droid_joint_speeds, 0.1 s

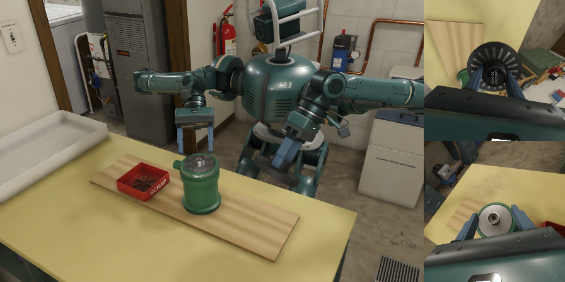R joints 97 40 -77 116 -115 66 49, 512 -37 203, 65 44 -61, 55 -83 -1, 72. L joints 131 55 -106 101 -76 70 131, 523 221 253, 52 -26 -82, 84 -3 54, 46. Torso joints 250. Base. Camera 1172 463 730, -71 -48 -52, -54 84 -4

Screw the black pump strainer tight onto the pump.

[-0.14, 0.74, 0.15, 0.29, 0.24, -0.21, -0.45, 0.00, -0.15, -0.81, 0.08, -0.46, 0.31, 0.35, 0.16, 0.67, 0.000, 0.000, 0.000, 0.00]
